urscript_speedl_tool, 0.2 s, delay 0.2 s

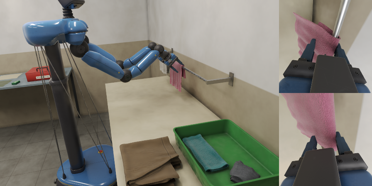R 282 413 1552, 69 71 14, 69 -71 13, 57. L 246 413 1729, 71 70 14, 68 -72 13, 57. Base. Camera 702, -3 36 93, 100 7 0

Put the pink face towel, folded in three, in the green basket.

speedl(in_tool([0.000, 0.000, 0.000, 0.01, 0.00, 0.00]), a=5) # right
rq_move(116) # right
speedl(in_tool([0.000, 0.001, 0.002, 0.00, 0.00, 0.00]), a=5) # left
rq_move(112) # left
set_base([0.000, 0.000, 0.00])
